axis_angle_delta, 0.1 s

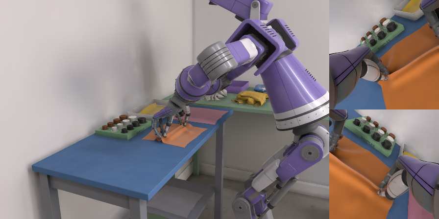R 384 160 27, 0 0 -100, 100 8 1, 0, tips 15 31 124, 18 44 123, 6 45 63, -11 43 56. L 377 325 28, 0 0 -100, -100 0 0, 0, tips 13 -47 124, 21 -56 127, 5 -63 124, -13 -54 122. Base. Camera -249 1374 484, 49 -83 -27, -86 -50 -2

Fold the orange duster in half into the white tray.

right position: 0.0 0.0 0.6; thumb: 0.1 1.5 -0.4; index: 0.2 -1.1 -0.5; middle: 0.0 0.0 0.1; ring: 0.0 0.0 0.0
left position: 0.0 0.0 0.5; thumb: 0.3 -1.4 -0.5; index: 0.0 1.4 -0.5; middle: 0.0 0.0 0.0; ring: 0.0 0.0 0.0
